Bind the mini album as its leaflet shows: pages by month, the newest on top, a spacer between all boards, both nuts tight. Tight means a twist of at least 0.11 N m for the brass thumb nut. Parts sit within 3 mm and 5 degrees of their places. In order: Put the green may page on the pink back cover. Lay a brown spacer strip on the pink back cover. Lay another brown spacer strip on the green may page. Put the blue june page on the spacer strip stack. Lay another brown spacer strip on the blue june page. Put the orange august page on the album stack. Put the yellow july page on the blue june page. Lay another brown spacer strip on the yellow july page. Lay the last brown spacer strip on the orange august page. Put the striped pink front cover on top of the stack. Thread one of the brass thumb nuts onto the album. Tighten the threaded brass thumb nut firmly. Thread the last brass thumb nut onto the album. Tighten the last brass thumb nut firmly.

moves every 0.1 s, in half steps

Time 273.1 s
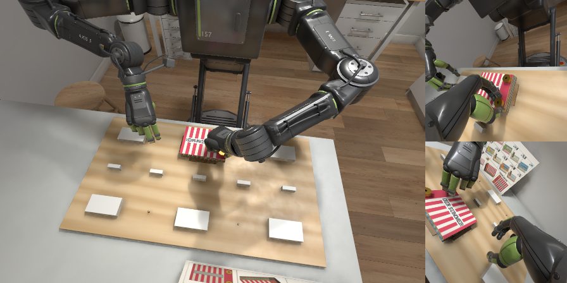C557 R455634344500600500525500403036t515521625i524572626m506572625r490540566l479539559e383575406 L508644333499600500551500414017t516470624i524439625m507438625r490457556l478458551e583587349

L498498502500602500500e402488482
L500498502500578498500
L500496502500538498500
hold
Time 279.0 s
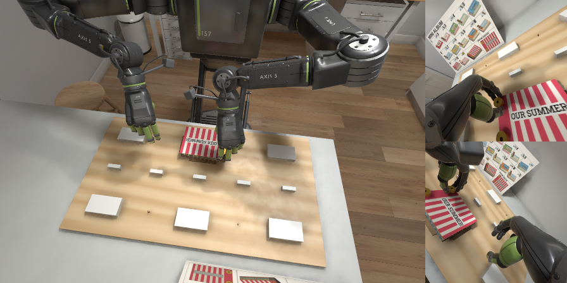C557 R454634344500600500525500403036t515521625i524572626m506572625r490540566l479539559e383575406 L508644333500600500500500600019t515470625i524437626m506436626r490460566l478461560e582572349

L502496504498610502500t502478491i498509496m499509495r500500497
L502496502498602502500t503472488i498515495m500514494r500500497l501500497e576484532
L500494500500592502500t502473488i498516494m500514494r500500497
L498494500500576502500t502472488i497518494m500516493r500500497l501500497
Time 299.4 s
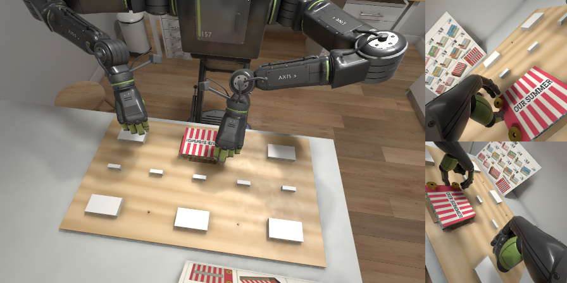C557 R448633345500600500535500406000t521544580i517548625m506543574r490541566l478539560e380574415 L508644333500600501520499598036t515478624i524428625m506428625r490460566l478461559e590572351

L502500500502394498500
L502498502502404498500e412514481
Re500494500 L502498504500444496500
hold
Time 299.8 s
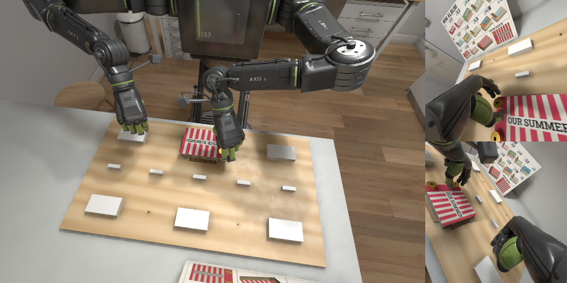C557 R448633345500600500535500406000t521544580i517548625m506543574r490541566l478539560e380574415 L507644333500600500466500594036t515478624i524428625m506428625r490460566l478461559e573575347

hold
L502500502502500500500
hold
Lt500494500i500507500m500507500
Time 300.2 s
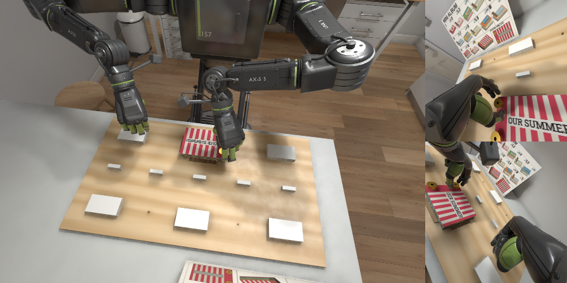C557 R448633345500600500535500406000t521544580i517548625m506543574r490541566l478539560e380574415 L508644333500600501465499594035t515478624i524428625m506428625r490460566l478461559e573575347

L502500504t500489500i500512500m500512500
L502500504500510502500t500489500i500511500m500511500
L502500502500552502500t500495500i500506500m500505500
L502498502498594502500t500501500i499501500m500502499
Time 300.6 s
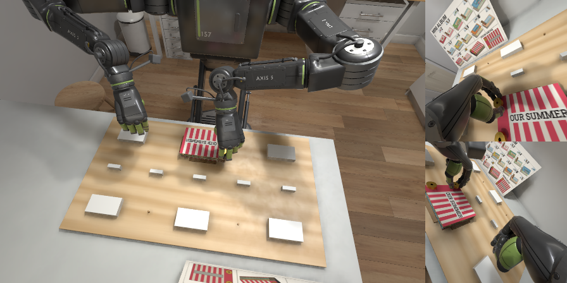C557 R448633345500600500535500406000t521544580i517548625m506543574r490541566l478539560e380574415 L507644333500600501492499600018t516471625i524439626m506437626r490460566l478461559e577574348

L504498504498608502500t500487496i499506498m500507497r500500498l500500499e597484528
L502498504498610502500t502474490i498512495m499513494r500500497l501500497
L502496504498604502500t502469487i498515494m499515493e576484532
R500498500 L502496502498594502500r500500497l501499497
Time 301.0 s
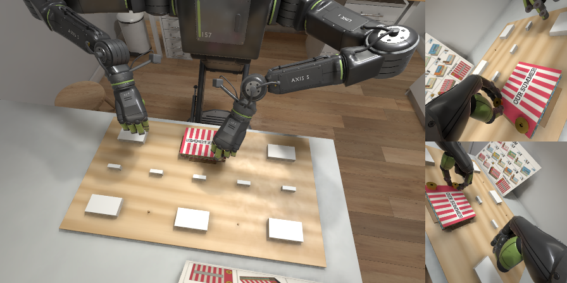C557 R448633345500600500535500406000t521544580i517548625m506543574r490541566l478539560e380574415 L508645334501600501566499575014t516468624i524440625m505438625r490460563l479461557e596571354

L502496500500578502500t502470487i497515494m500516492r500500497l501499497
L500496500500564504500t501471488m500516493e503458510
L500494500498556504500t501473489i497514495m500515494r500500497l500500498
L502494498498550502500t501474490i498513496m500514494l500500498e498488502
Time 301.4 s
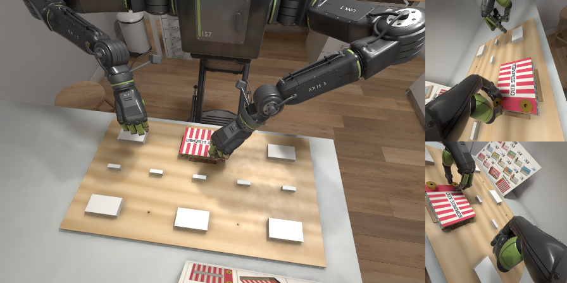C557 R448634345500600500535500406000t521544580i517548625m506543574r490541566l478539560e380574415 L508645334501600501593499536014t516468624i524440625m506438625r490460560l479460554e598563356

L502496498498548500500t500476491i498512496m500513494r500499497e512532499
L502496500498550500500t500478492i498511496m499512495l500499498e516562496
L504498500498558500500t500480493i498509497r500499498e512584495
L504498500500572500500t499481494i498508497m499510496r500499499e497590490
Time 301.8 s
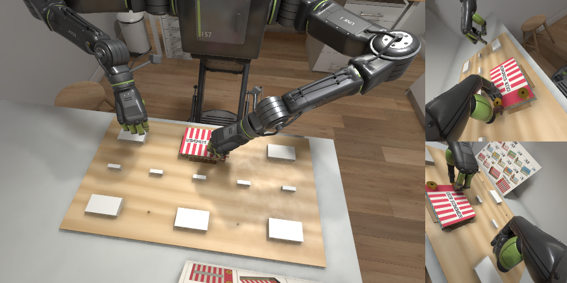C557 R448633345500600500535500406000t521544580i517548625m506543574r490541566l478539560e380574415 L508645334501600500600499494015t516469624i525440625m506438625r490459557l478459551e600575356

L506498499500582500500t499483494r500499499l500499499
L504498500500590500500i498508497m500509496
L502500500500598500500m500510496r499499499
L502500502498606500500t499482494i498509497r499499499e410516469
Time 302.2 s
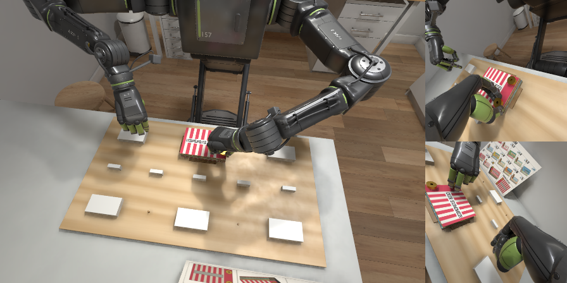C557 R448633345500600500535500406000t521544580i517548625m506543574r490541566l478539560e380574415 L508645334500600500572500430015t516469624i524440625m506438626r490458556l478458551e591587351

L502498502498612500500t499479493i498510497m500512495
L502500502500614498500t499478492i498511496e395492479
L500498502500588498500r500499500
L500498502500542498500i498510496
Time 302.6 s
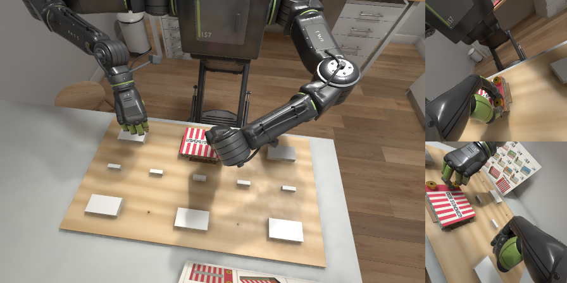C557 R448634345500600500535500406000t521544580i517548625m506543574r490541566l478539560e380574415 L508644334499600500510500400015t516469624i524441625m507438626r490457556l478458551e571586347

L502498504500512498500
Lt500479493i498509497
hold
L502498502500496498500t500489497i499504499m499506498
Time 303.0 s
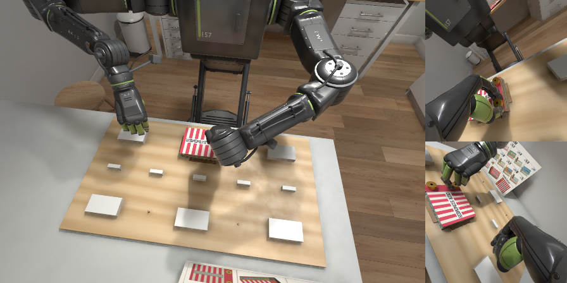C557 R448633345500600500535500406000t521544580i517548625m506543574r490541566l478539560e380574415 L508644334500600500508500400015t515469624i524441625m507438626r490457556l478458551e570586347

L502498502500490500500t500499500i500500499m500501500
L502498502500478500500t500502500i500498500m500498500e518496502
L502498502500462500500t500504500i500496500m500496500
L502498502500440500500t500509499i500488500m500490499r500501502l500501501
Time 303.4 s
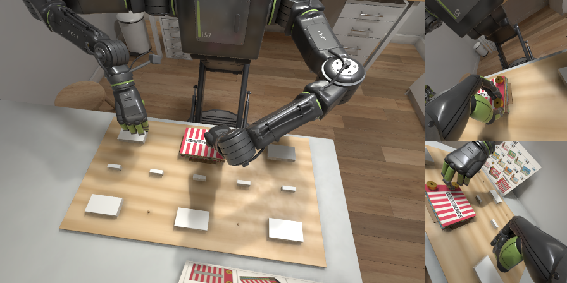C557 R448634345500600500535500406000t521544580i517548625m506543574r490541566l478539560e380574415 L508644334500600500531500405022t515473624i524437625m507434626r490457556l478458551e574586347

L502498500500414500500t500509500i500488500r500502505l501502505e578496516
L504498500500402500500t500505500i500492500m500495500r500501504l500501504
L504498502500400500500r500503504l501502504
L502498502500404500500t500499500r500502504l500501504e575476528
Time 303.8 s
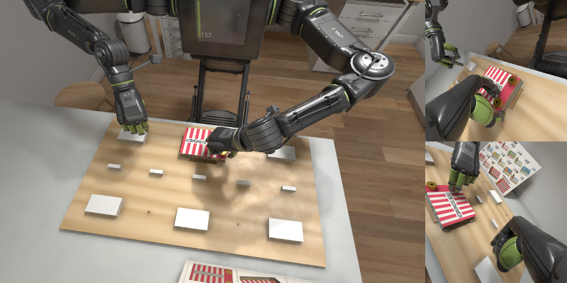C557 R448633345500600500535500406000t521544580i517548625m506543574r490541566l478539560e380574415 L508645334501600500586499449037t515480624i524427625m507427626r490460561l478461556e591584351

L500496500500412502500l501501504
L500496500500420502500l500499503
L500498502500430502500r500500502l501500502e526456515
L498496502500438502500e509442509
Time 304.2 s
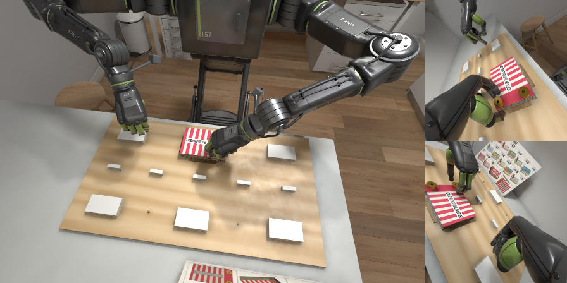C557 R448634345500600500535500406000t521544580i517548625m506543574r490541566l478539560e380574415 L508645333501600500600499506037t515479624i524427625m507427626r490461565l479461559e601576356

L498496504500442500500
L500498504502444500500r500499501e502480504
L502500504502442500500
L502500502502436498500
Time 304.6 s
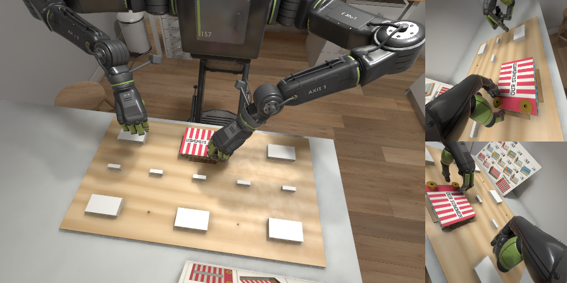C557 R448634345500600500535500406000t521544580i517548625m506543574r490541566l478539560e380574415 L508645334501600501588499548037t515479624i524427625m507427626r490460566l479461560e601570357

L500496500500432498500
L500498500500424500500
L500498500500414500500
L500500500500404498500e430514469
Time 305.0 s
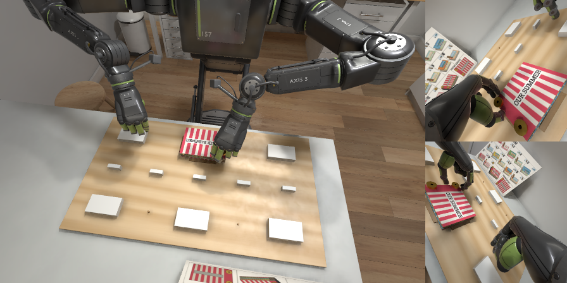C557 R448633345500600500535500406000t521544580i517548625m506543574r490541566l478539560e380574415 L508645333500600501544499590037t515479624i524427625m507427626r490460566l479461560e596575354

L500500500500398498500
L500498500500396498500
L500500502502396498500e401518476
L502500504502430498500
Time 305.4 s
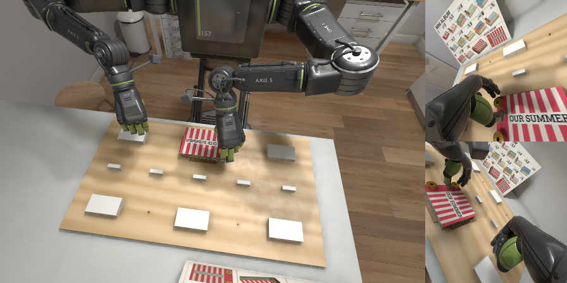C557 R448633345500600500535500406000t521544580i517548625m506543574r490541566l478539560e380573414 L507644333499600500471499596037t515479624i524427625m507427626r490460566l479461560e577578347

L502500502500472498500
hold
hold
L504496504500500498500t500497500i499503500m500504499
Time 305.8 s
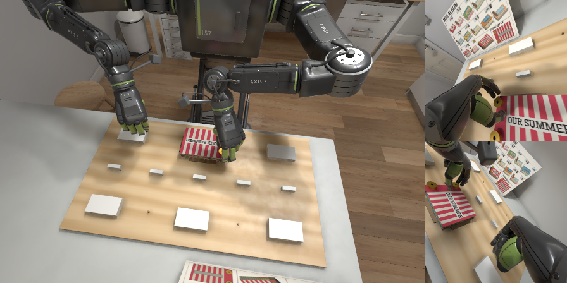C557 R448634345500600500535500406000t521544580i517548625m506543574r490541566l478539560e380573414 L508645333499600500465500594036t515479624i524427625m507428626r490460566l479461560e574579347

L504496504500508496500t500489500i499511500m500513499
L502496502500544498500t500489500i500511500m500512500
L502498502500582500500t500497500i500503500m500501500e574480514
L502498504500600502500t501494498i500501499m499501498r500500499l500499499
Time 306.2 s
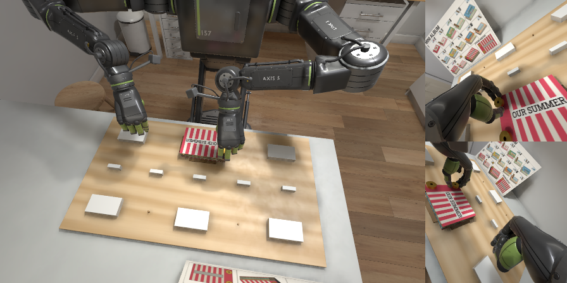C557 R448634345500600500535500406000t521544580i517548625m506543574r490541566l478539560e380573414 L508644333502600500506500600021t515471624i524435625m507436625r490460566l479461560e582577348

L502498504500602502500t502481493i498507497m499507495r500500497l500500498e587482529
L502496504500598502500t503470487i498514495m499514493l501500497
L502494502498590504500i498515495m500514494r500500497l501500497
L502496502498582504500t502472488i498516495m500516494r500500497e543478524
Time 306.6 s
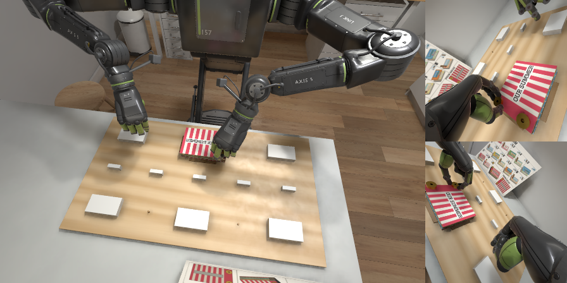C557 R448634345500600500535500406000t521544580i517548625m506543574r490541566l478539560e380573414 L508645334501600500571499571015t517467623i524436625m506436624r490460563l479461557e598573355

L500496502500576502500r500500497l500500497
L500494500500564502500t501472488r500500497e497456506
L500494500500554504500r500500497l500500498
L500494498498552502500r500499497l500499498e500502500
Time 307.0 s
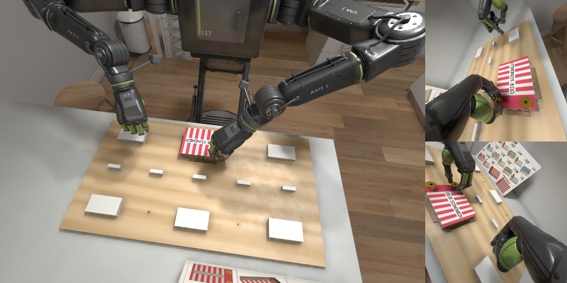C557 R448634345500600500535500406000t521544580i517548625m506543574r490541566l478539560e380573414 L508645334501600500595499530015t516468623i523438625m507437625r490460559l479461554e600565357

L502496498498552500500t501473489i498513496m499514494l500499498e514550499
L502498502498556500500t500480493i499509497m499511496r500499498l500499498e516578498
L504500502498560500500t500478491i498510496m499512495r500499498
L504500502500568500500t500480492m499511495l500499499
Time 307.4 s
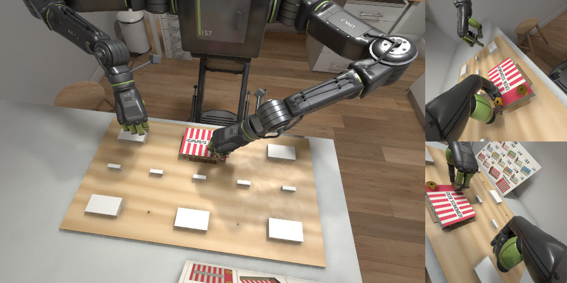C557 R448634345500600500535500406000t521544580i517548625m506543574r490541566l478539560e380573414 L509645334501600499599499486016t516468623i523437625m506437625r490459556l478460552e601578356

L502498502500576500500t500480493i498510497r499499499l500499499
L500498502500582500500t501477491i499512496m500513494r499498500
L500498502498588500500t501473488i499514495m500515493e433518473
L502498504498596500500t501471487i498514495r500499500
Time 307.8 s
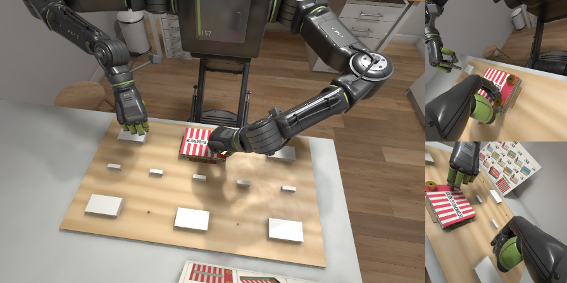C557 R448634345500600500535500406000t521544580i517548625m506543574r490541566l478539560e380573414 L509645334500600499571500429015t516468623i524438625m506437625r490457556l478459551e591585351

L502498504500602500500
L502498504500602500500t501474490i498511496m499514494e403498478
L500498502498588500500t502472488i498513495m499515493e412482483
L500498504498550498500t502471487
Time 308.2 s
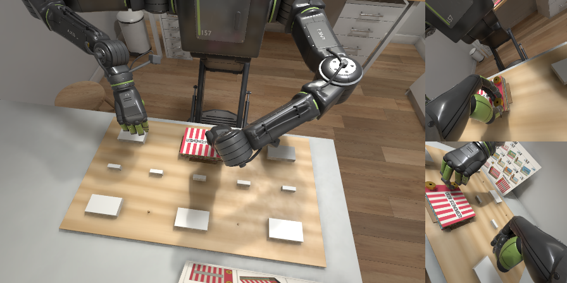C557 R448634345500600500535500406000t521544580i517548625m506543574r490541566l478539560e380573414 L508644334499600500510501401015t515468623i524438624m505437625r490457556l478459551e572585347

L502498504500516498500
hold
hold
L504500502498494498500t501481493i499508497m501510496
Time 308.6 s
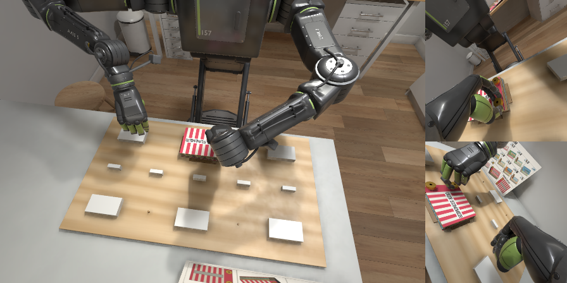C557 R448634345500600500535500406000t521544580i517548625m506543574r490541566l478539560e380573414 L508644334499600501508501400015t515468623i524439624m505437625r490457556l478459551e570584347

L504500502498486498500t500495499i500502499m500503499
L504498502498470500500t500502500i500498500m500499500
L504498502500452500500t500503500i500496500m499497500
L502498502500426500500t500507500i500493501m500494500r500500501l500500501e566496511
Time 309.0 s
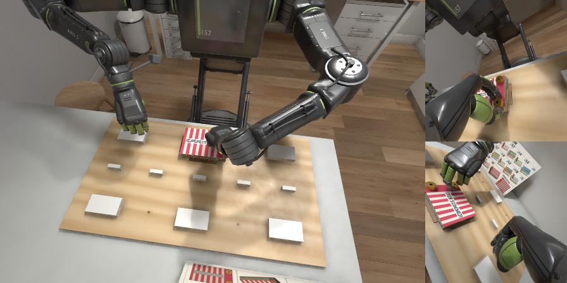C557 R448634345500600500535500406000t521544580i517548625m506543574r490541566l478539560e380573414 L508644334499600500536500407021t515471624i524435624m505434625r490457556l478459551e576585347

L502498500500406500500t501509500i500492501m500491500r500502503l500501503
L502498500500400500500m501494500r500503504l501503504e587490525
L502496502500400500500r500501505l501502505
L502496502500406502500t500501501r500501503l501500503e569472527
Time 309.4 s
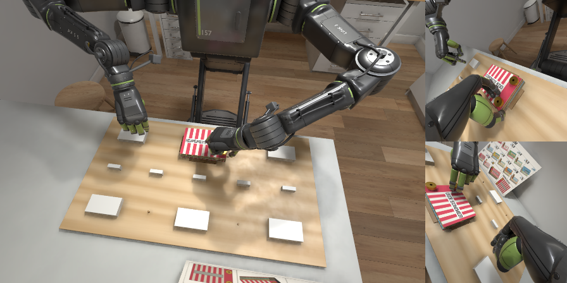C557 R448633345500600500535500406000t521544580i517548625m506543574r490541566l478539560e380573414 L509644334501600500590499456036t516479624i524429625m506427625r490459561l479461556e593582352

L500498502500414502500i500499500r500500502l500500502
L498496502500426502500r500500502l500500502e530454517
L498496502500436502500r500500502
L500496502500440500500r500500502l501500502e499438506
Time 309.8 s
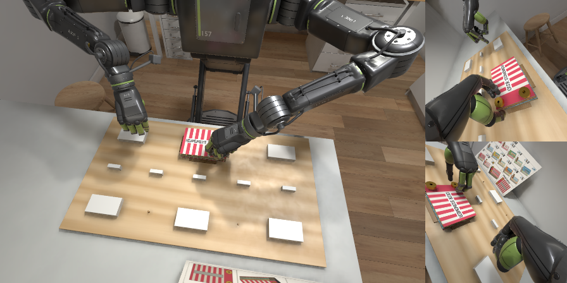C557 R448634345500600500535500406000t521544580i517548625m506543574r490541566l478539560e380573415 L508645334500600499600500510036t515479625i524428625m506428625r490460564l478461558e601573356

L500496504500446500500r500500502l501500502e498458504
L500498504502448500500r500500502
L502502504502446500500e502508500
L500498502500440500500
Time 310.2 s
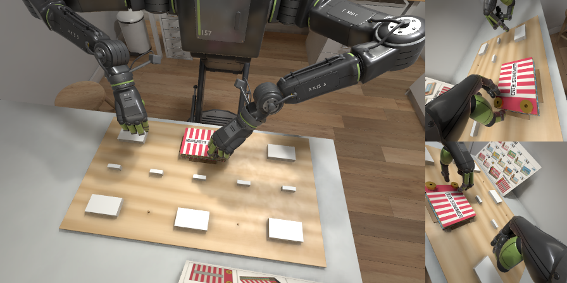C557 R448634345500600500535500406000t521544580i517548625m506543574r490541566l478539560e380573414 L508645334501600500587499549036t515479625i524428625m506428625r490460566l479461560e601568357

L500498500500434500500
L500498498500424498500
L500500500500412498500e453520475
L498500500500404498500
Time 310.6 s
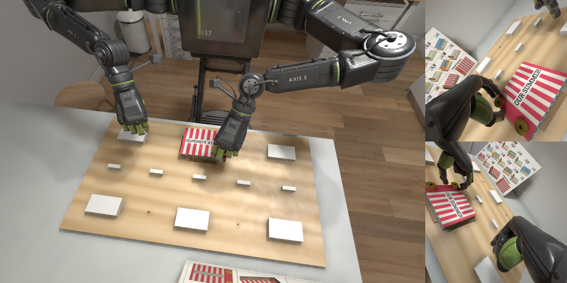C557 R448634345500600500535500406000t521544580i517548625m506543574r490541566l478539560e380573414 L508645334501600500543500590036t515479625i524428625m506428625r490460566l479461560e595574353

L500498500500398498500e410512467
L500498500500394498500
L500500500500398498500
L502502504502434498500
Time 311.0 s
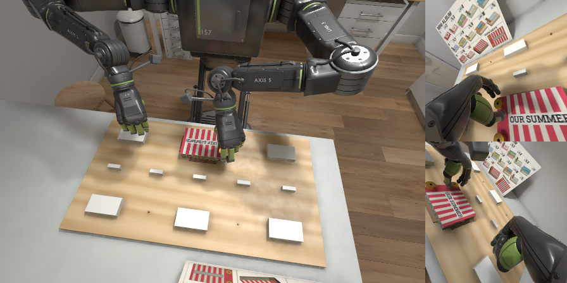C557 R448634345500600500535500406000t521544580i517548625m506543574r490541566l478539560e380573414 L508644333500600500470500595036t515479625i524428625m506428625r490460566l479461560e577578347

L502498504502476498500
hold
hold
L502500502500500500500t500495500i500505500m500504500
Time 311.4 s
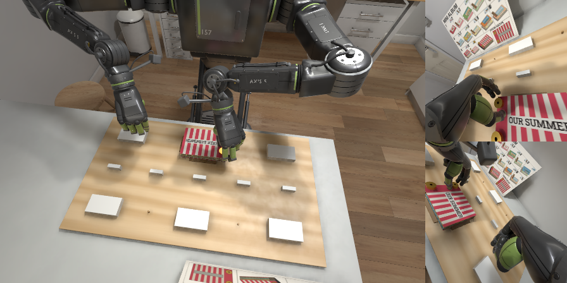C557 R448633345500600500535500406000t521544580i517548625m506543574r490541566l478539560e380573414 L508644333501600500466500594036t515479625i524428625m506428625r490460566l479461560e574579347

L502502502498508500500t500487500i500512500m500511500e504494500
L502502502500548502500i500512500m500511500e541484508
L502498502500590502500t500496499i500502500m500501500
L504498504500608502500t501487496i499504498m500503498r500500498l500500498e599482528
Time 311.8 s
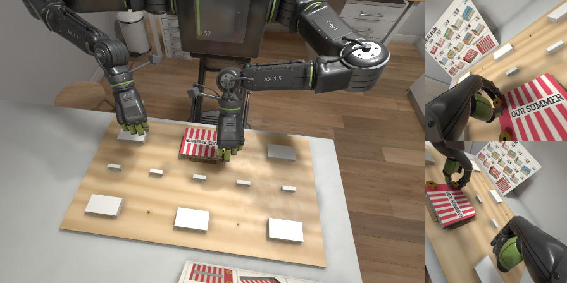C557 R448634345500600500535500406000t521544580i517548625m506543574r490541566l478539560e380573414 L508645334501600500511499599019t516470625i524437626m506435625r490460566l479461560e583577349

L504496504498612502500t501477491i498509496m500508496r500500497l500500497e596478534
L504496502498606502500t502471487i498515494m500514494l501500497
L502494500498596502500t502471487i498515494m500514494r500500497l501499497e557474528
L502494500498578504500t501471487i497517494m499516493r500500497
